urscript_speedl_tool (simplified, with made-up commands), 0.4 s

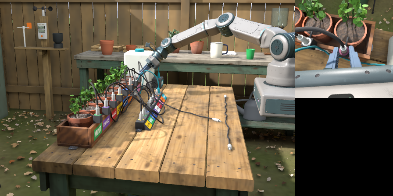R -37 364 1952, -70 71 -10, -14 0 99, 23. Base. Camera 487, 0 25 97, 100 -1 0

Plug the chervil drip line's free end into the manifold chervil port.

speedl(in_tool([0.001, 0.001, -0.024, 0.00, 0.00, 0.00]), a=5)
rq_move(202)
set_base([0.000, 0.000, 0.002])
